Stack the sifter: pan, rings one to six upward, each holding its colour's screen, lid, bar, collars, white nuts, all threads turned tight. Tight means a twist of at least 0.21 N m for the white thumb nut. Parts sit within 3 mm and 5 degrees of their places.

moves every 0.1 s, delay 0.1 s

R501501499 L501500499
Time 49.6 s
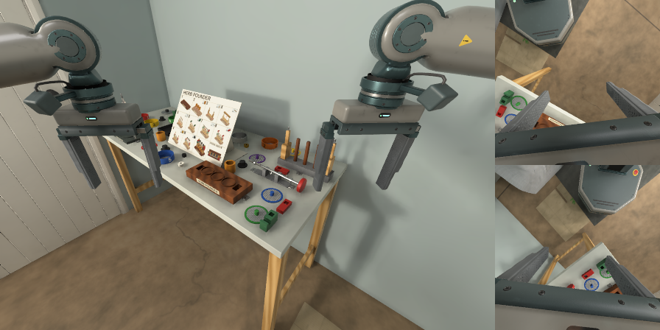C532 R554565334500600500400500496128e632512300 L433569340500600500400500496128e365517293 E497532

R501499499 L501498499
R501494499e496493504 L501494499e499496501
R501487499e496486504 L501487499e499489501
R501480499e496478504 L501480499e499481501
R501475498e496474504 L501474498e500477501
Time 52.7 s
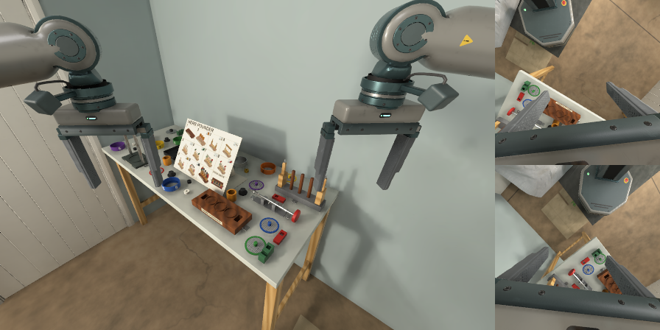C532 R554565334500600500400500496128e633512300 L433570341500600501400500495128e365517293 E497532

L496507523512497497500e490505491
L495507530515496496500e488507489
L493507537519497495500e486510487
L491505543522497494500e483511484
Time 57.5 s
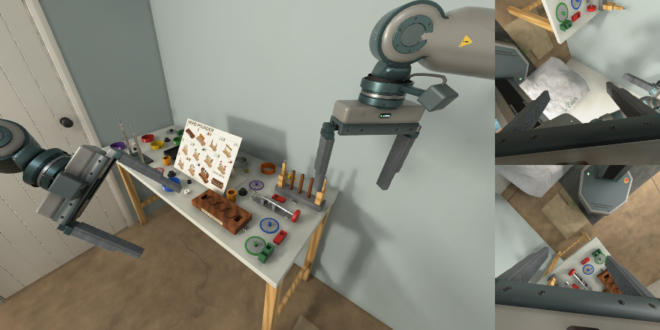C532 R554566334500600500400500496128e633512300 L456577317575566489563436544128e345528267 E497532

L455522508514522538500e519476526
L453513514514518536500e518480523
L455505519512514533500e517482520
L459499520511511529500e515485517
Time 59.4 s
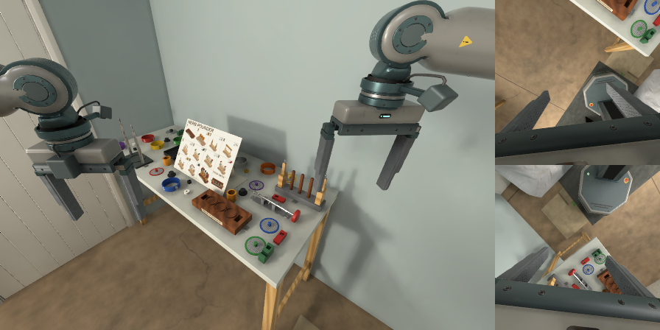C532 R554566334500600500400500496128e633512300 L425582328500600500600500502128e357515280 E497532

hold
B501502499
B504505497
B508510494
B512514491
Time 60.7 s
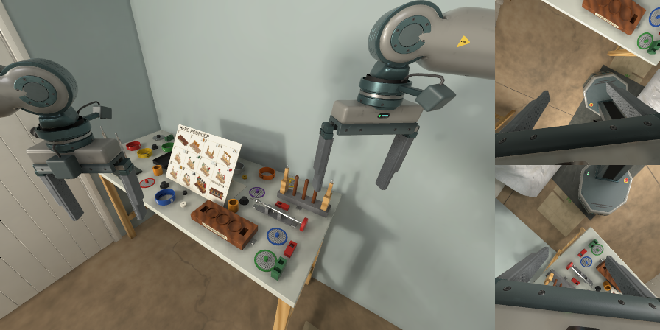C532 R554566334500600500400500496128e631512301 L425582328500600500600500502128e355515283 E497532

B538546471
L498503502 B540548469
B543550468
B545552466
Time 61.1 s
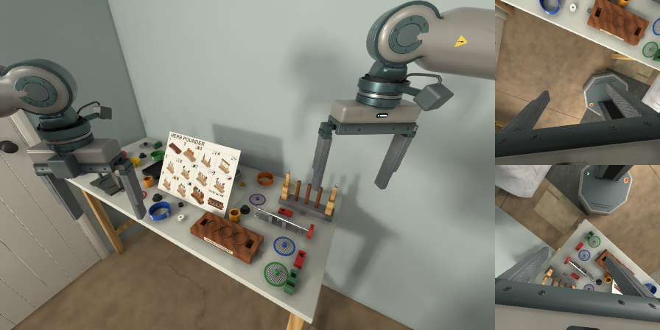C532 R553566335500600500400500496128e630512302 L425582329500600500600500502128e354515284 E497532

B546554465
B547555464
B548556464
B549557463
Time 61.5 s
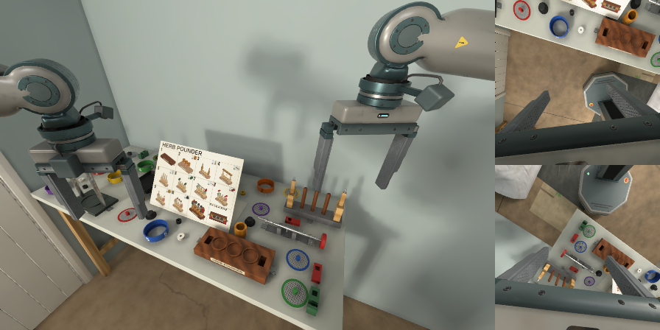C532 R554566335500600500400500496128e630512303 L426582330500600500600500502128e355515286 E497532

B549558463
B549558463
B549558463
B548557463
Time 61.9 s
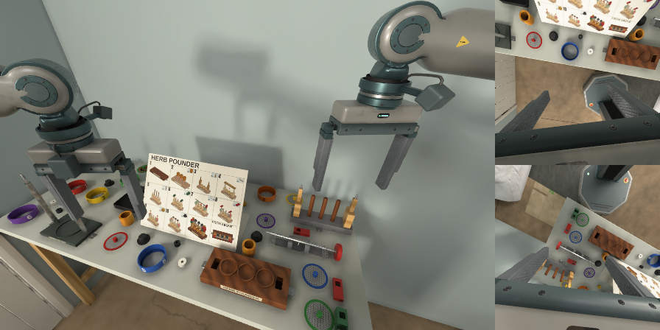C532 R554566334500600500400500496128e629511301 L425582328500600500600500502128e353515283 E497532

B547556464
B546555465
B546554465
B545552466
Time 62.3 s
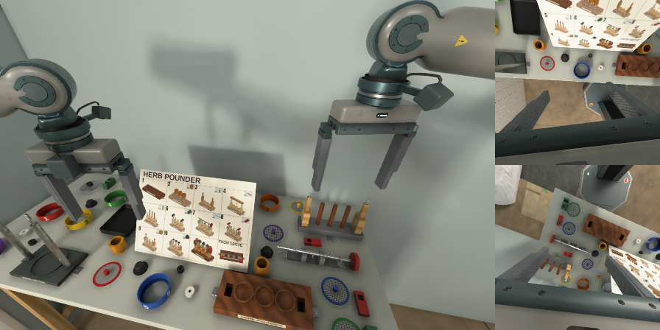C532 R553566335500600500400500496128e628511303 L424582329500600500600500502128e353515284 E497532

B543550468
B540548470
B537546471
B535543472
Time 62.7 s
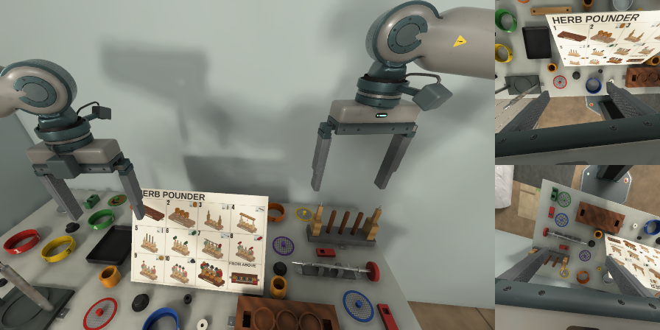C532 R553566334500600500400500496128e629511302 L424582329500600500600500502128e353515283 E497532

B533539474
B530536477
B527533480
B524529482
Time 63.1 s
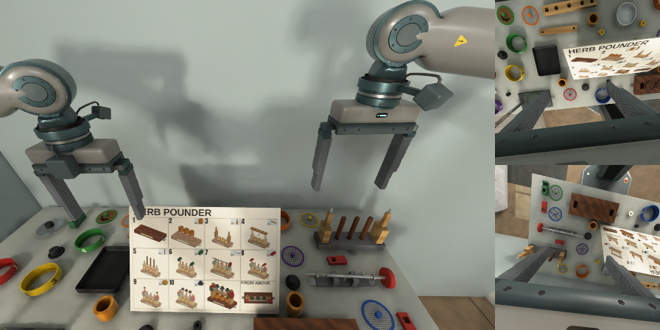C532 R553566334500600500400500496128e629511302 L424582329500600500600500502128e354515282 E497532

B521525484
B517521486
B514518489
B510513491
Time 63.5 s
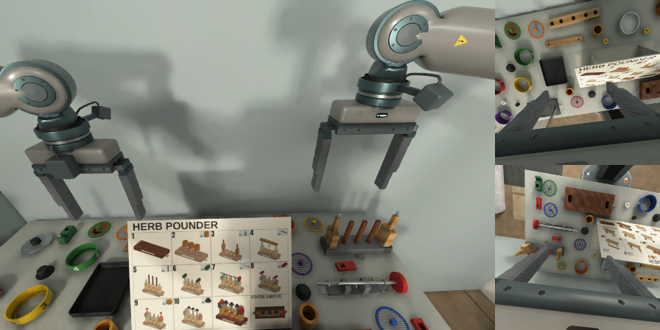C532 R553566334500600500400500496128e630511301 L425582329500600500600500502128e354515281 E497532

B507509494
hold
hold
hold
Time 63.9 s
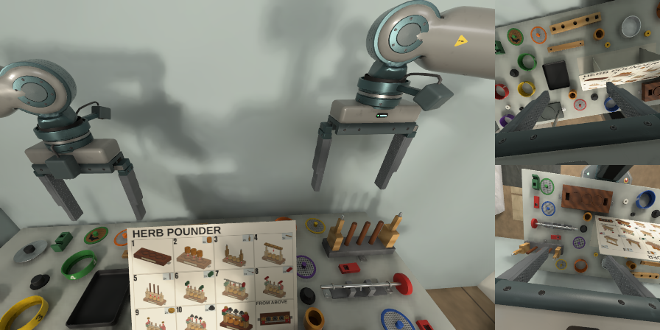C532 R553566334500600500400500496128e631511301 L425582329500600500600500502128e355515279 E497532

hold
hold
hold
hold
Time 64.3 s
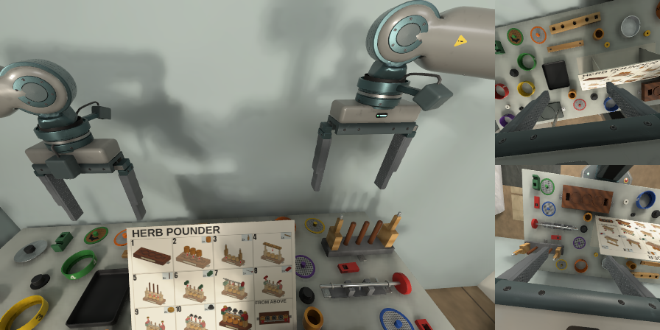C532 R553566335500600500400500496128e630511302 L424582329500600500600500502128e355515280 E497532

hold
hold
E502503
E511521
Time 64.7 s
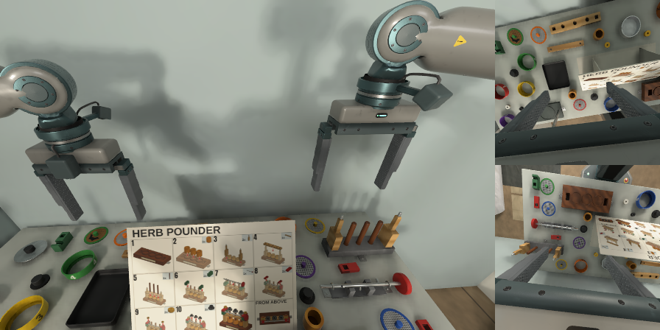C532 R553566334500600500400500496128e630511302 L425582329500600500600500501128e355515280 E498532

E525548
E537571
E539575
E530556
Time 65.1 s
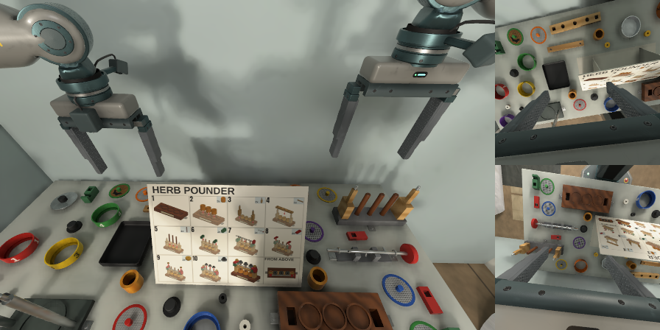C546 R566561329500600500400500508128e638506287 L438577340500600500599500489128e362510300 E505546

hold
hold
hold
hold
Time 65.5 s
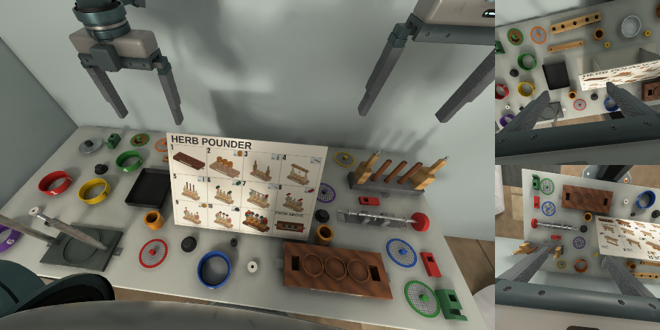C552 R572559327500600500401500514128e641504280 L444575345500600500599500483128e367508310 E508552

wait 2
L511499508500504500478
L523499519500508500500
L536499531500512500500
L544500537500515500500
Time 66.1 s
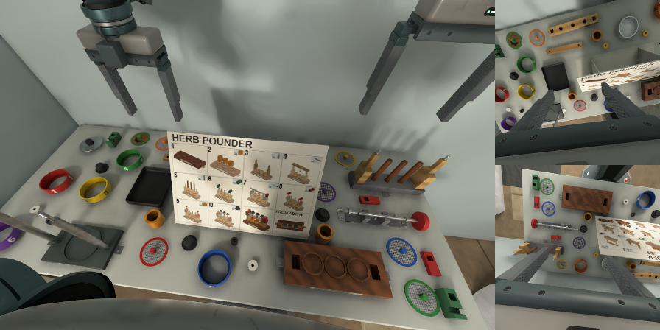C552 R572559327500600500401500514128e642504280 L449575349500600500597500477106e374507316 E508552

L548501540500517500500e550495538
L550503540501517500500e552497536
L550508537501517500500e553500534
L550515533501516499500
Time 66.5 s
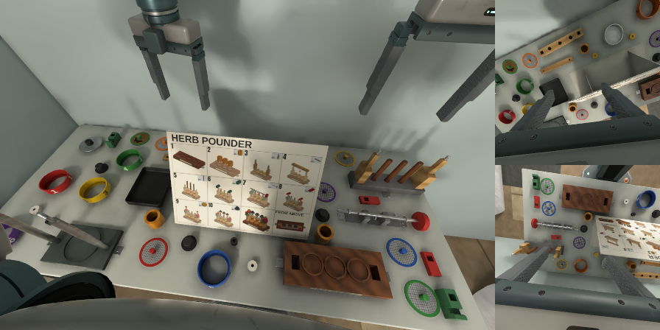C552 R572559327500600500401500514128e641504280 L466576363499600499591500458106e391505329 E508552

L549525526501515499500
L547534520501514499500
L544543512501513499500
L540548507501511500500
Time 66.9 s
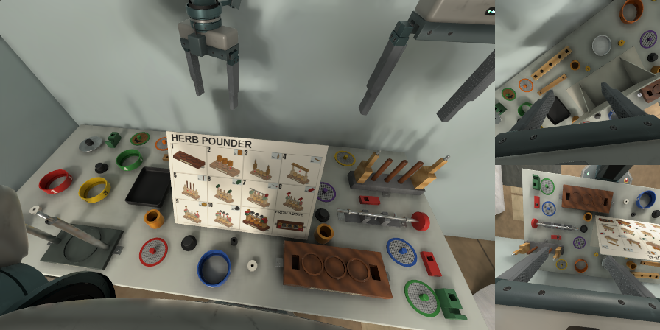C552 R572559326500600500401500514128e641504280 L483585373500600499582500442106e408511339 E508552

L538551502501510500500
L537552500501510499500
L536552499501510499500e535529517
L536552500501510499500e537529515
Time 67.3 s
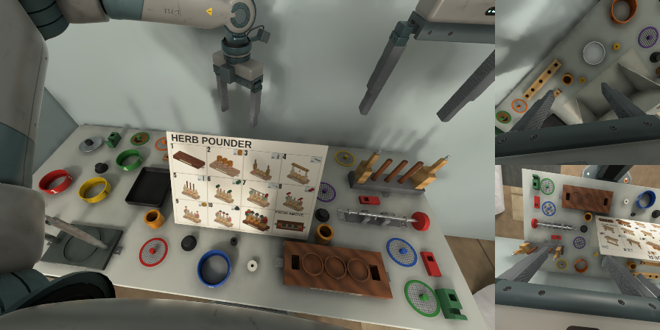C552 R572559326500600500401500514128e641504280 L497604374499600499573500432106e420521346 E508552

L536552500501510499500
L536552500501509499500
L535550500501509499500
L533546499501509500500
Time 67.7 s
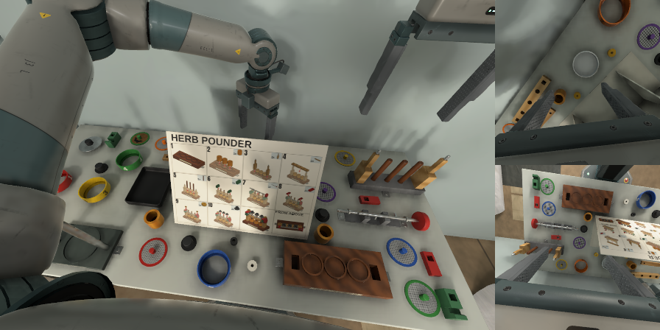C552 R572559326500600500401500514128e641504280 L510622374500600500565500424106e434532350 E508552

L527539499501508500500
L521530499500506499500
L512518500500503499500
hold
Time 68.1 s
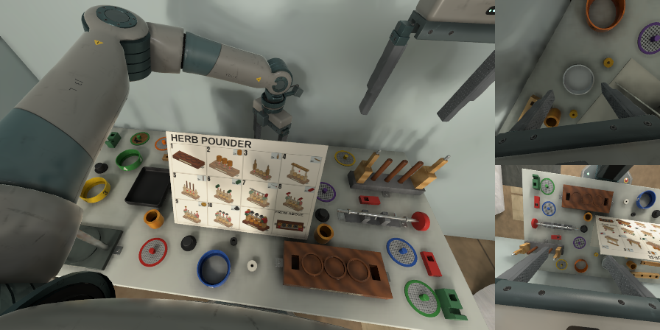C552 R572559326500600500401500514128e641504280 L519636374500600500557500418106e443541352 E508552

hold
hold
hold
L499499499
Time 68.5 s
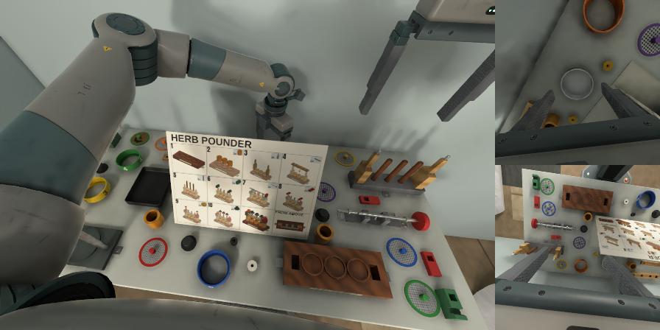C552 R572559326500600500401500514128e641504280 L520637374500600500557500418106e443541352 E508552

hold
L498499499
L497498500
hold
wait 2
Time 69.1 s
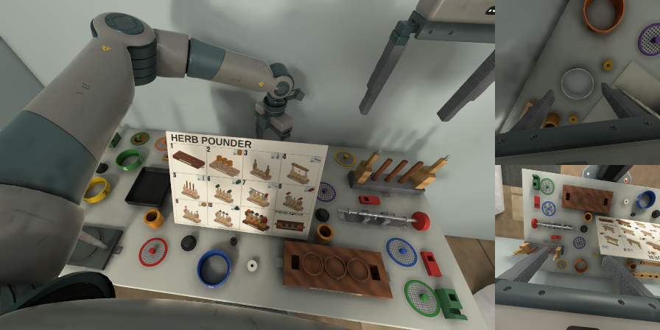C552 R572559326500600500401500514128e641504280 L520637374500600500557500418106e443541352 E508552

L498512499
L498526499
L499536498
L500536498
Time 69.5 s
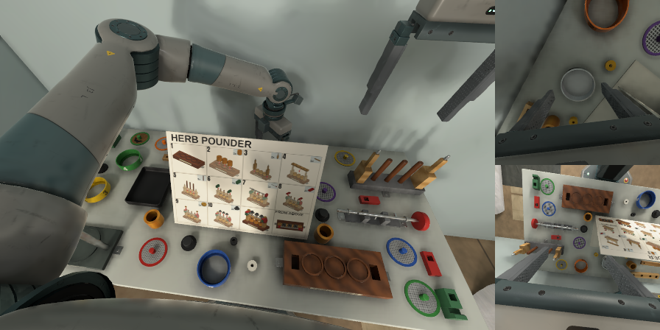C552 R572559326500600500401500514128e641504280 L520644375500600500557500418106e443546352 E508552

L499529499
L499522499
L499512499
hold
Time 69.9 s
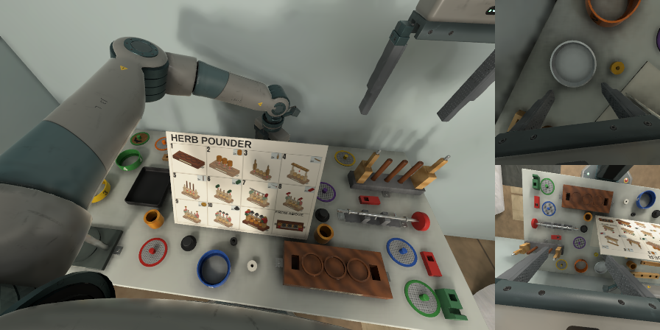C552 R572559326500600500401500514128e641504280 L520653374500600500557500418106e445552352 E508552

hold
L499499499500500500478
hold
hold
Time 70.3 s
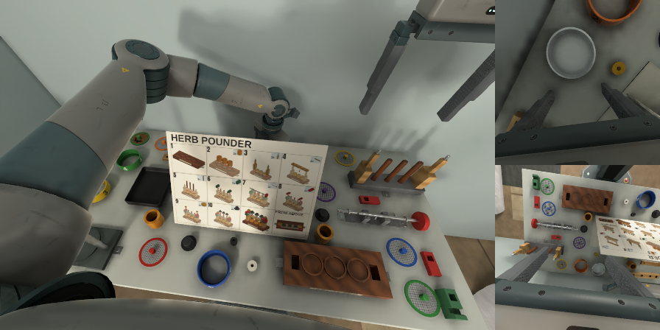C552 R572559326500600500401500514128e641504280 L520654374500600500557500418084e445552352 E508552

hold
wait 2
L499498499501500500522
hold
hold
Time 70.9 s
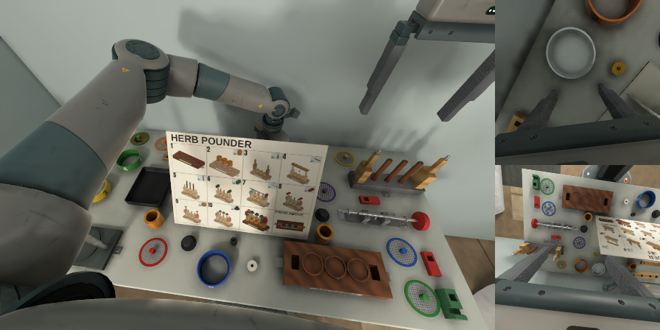C552 R572559326500600500401500514128e641504280 L520653374500600500557501418106e445552352 E508552

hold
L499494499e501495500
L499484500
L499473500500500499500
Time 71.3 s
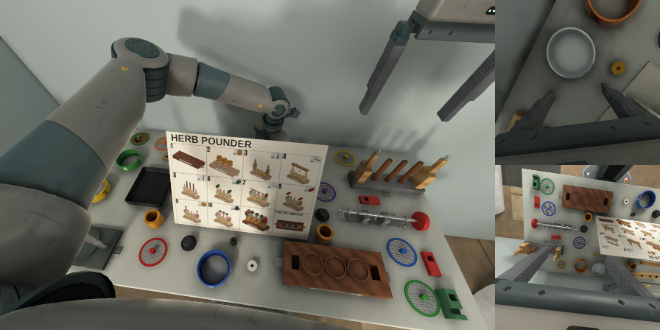C552 R572559326500600500401500514128e641504280 L520652374500600500557501418106e445550352 E508552

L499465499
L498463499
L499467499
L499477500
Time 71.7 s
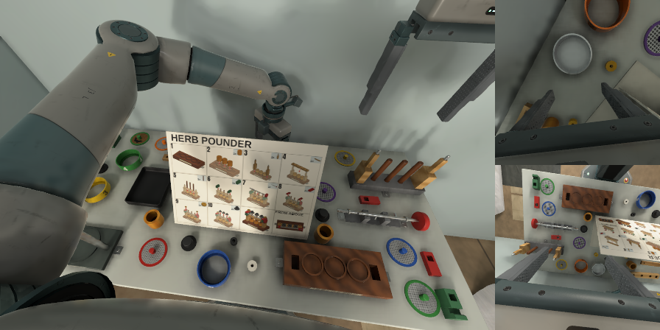C552 R572559326500600500401500514128e641504280 L520640374500600501557500418106e442542352 E508552

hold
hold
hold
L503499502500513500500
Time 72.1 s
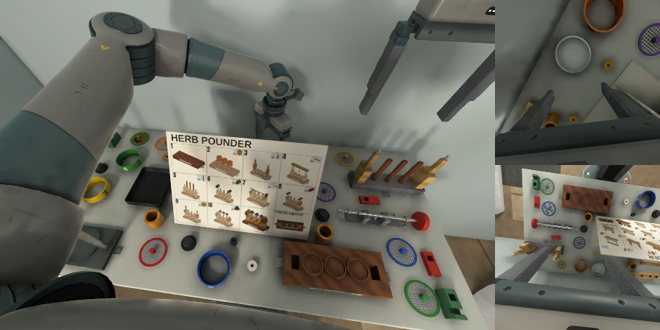C552 R572559326500600500401500514128e641504280 L520637375500600500557500418106e442541352 E508552

L507499504500527501500
L512499507500541501500
L515499509500549501500
L517500510500554500500
